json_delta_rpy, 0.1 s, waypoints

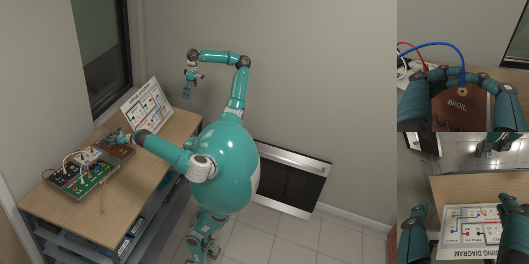R 319 -355 329, 0 0 -100, 0 100 0, 126, tips 0 -75 146, 12 74 147, -12 74 147. L 705 14 88, 97 15 -20, 15 -99 -2, 4, tips 0 11 130, 12 -8 130, -12 -11 131. Base. Camera -281 1179 1386, 25 -72 -64, -92 -38 7

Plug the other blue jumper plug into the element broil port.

{"right": {"position": {"x": -0.4, "y": 0.2, "z": 0.8}, "rotation": {"roll": 0.1, "pitch": 0.0, "yaw": -0.1}}, "left": {"position": {"x": 0.5, "y": -0.5, "z": -5.8}, "rotation": {"roll": 1.2, "pitch": -2.5, "yaw": 0.0}, "grip": 0.00, "thumb": {"thumb_x": 0.0, "thumb_y": -14.1, "thumb_z": -10.0}, "index": {"index_x": 0.0, "index_y": 10.1, "index_z": -6.1}, "middle": {"middle_x": 0.0, "middle_y": 13.0, "middle_z": -8.0}}, "base": {"forward": 0.2, "left": -0.5, "turn_left": 0.0}}
